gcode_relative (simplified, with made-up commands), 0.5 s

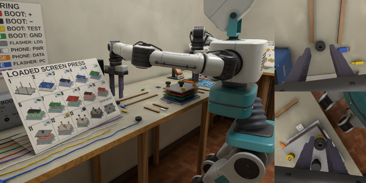R 263 -67 120, 0 0 -100, -62 79 0, 28. L 577 265 54, 0 0 -100, -100 1 0, 47. Base. Camera -136 1072 390, 56 -78 -28, -82 -58 -1

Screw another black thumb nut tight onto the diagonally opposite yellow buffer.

T1 G91 G1 X0.7 Y-0.4 Z-6.0 A0.0 B0.0 C0.0 S22.9
T2 G91 G1 X0.1 Y0.1 Z-0.6
